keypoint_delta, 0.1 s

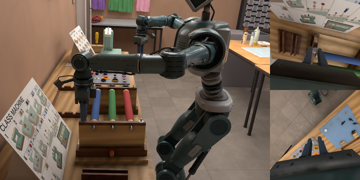R 55 419 1662, 0 100 -1, -43 -1 -91, 21. L -163 465 894, 0 100 1, -8 -1 100, 19. Base. Camera 651, 2 37 93, 100 -5 0

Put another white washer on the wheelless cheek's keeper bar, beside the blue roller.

R500500500 L500504500500500494499500506 B500500500
